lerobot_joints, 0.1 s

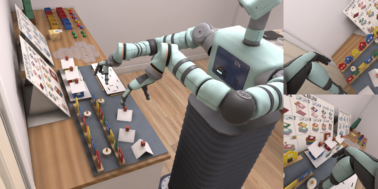R joints 37 52 -23 107 74 -136 156, 519 -362 156, 26 10 -96, 30 -95 -2, 61, tips 13 -11 103, 13 89 104, 5 37 62. L joints 97 36 -70 100 97 -108 118, 497 -3 283, 0 0 -100, -100 0 0, 81, tips 13 10 103, 18 -89 104, 3 -90 105. Torso joints 318. Base. Camera 813 634 849, -37 -70 -60, -91 41 8
{"right_j1.pos": 36.7, "right_j2.pos": 51.7, "right_j3.pos": -23.0, "right_j4.pos": 106.8, "right_j5.pos": 74.1, "right_j6.pos": -135.8, "right_j7.pos": 156.2, "right_grip.pos": 75, "right_thumb_x.pos": 12.7, "right_thumb_y.pos": -10.6, "right_thumb_z.pos": 103.2, "right_index_x.pos": 13.0, "right_index_y.pos": 88.8, "right_index_z.pos": 103.9, "right_middle_x.pos": 5.2, "right_middle_y.pos": 36.5, "right_middle_z.pos": 62.4, "left_j1.pos": 96.5, "left_j2.pos": 36.4, "left_j3.pos": -70.4, "left_j4.pos": 100.5, "left_j5.pos": 96.8, "left_j6.pos": -107.9, "left_j7.pos": 118.5, "left_grip.pos": 100, "left_thumb_x.pos": 12.7, "left_thumb_y.pos": 10.3, "left_thumb_z.pos": 103.3, "left_index_x.pos": 17.8, "left_index_y.pos": -89.0, "left_index_z.pos": 104.3, "left_middle_x.pos": 3.4, "left_middle_y.pos": -89.5, "left_middle_z.pos": 105.3, "t1.pos": 318.2, "forward.pos": 0.0, "left.pos": 0.0, "turn_left.pos": 0.0}

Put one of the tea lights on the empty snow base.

{"right_j1.pos": 37.4, "right_j2.pos": 48.6, "right_j3.pos": -23.0, "right_j4.pos": 106.3, "right_j5.pos": 72.4, "right_j6.pos": -139.8, "right_j7.pos": 160.4, "right_grip.pos": 75, "right_thumb_x.pos": 12.6, "right_thumb_y.pos": -10.3, "right_thumb_z.pos": 103.3, "right_index_x.pos": 13.8, "right_index_y.pos": 89.0, "right_index_z.pos": 104.3, "right_middle_x.pos": 5.1, "right_middle_y.pos": 36.8, "right_middle_z.pos": 62.8, "left_j1.pos": 96.5, "left_j2.pos": 36.3, "left_j3.pos": -70.4, "left_j4.pos": 100.5, "left_j5.pos": 96.7, "left_j6.pos": -107.9, "left_j7.pos": 118.5, "left_grip.pos": 100, "left_thumb_x.pos": 12.7, "left_thumb_y.pos": 10.3, "left_thumb_z.pos": 103.3, "left_index_x.pos": 17.8, "left_index_y.pos": -89.0, "left_index_z.pos": 104.3, "left_middle_x.pos": 3.4, "left_middle_y.pos": -89.5, "left_middle_z.pos": 105.3, "t1.pos": 318.6, "forward.pos": 0.1, "left.pos": 0.0, "turn_left.pos": 0.0}
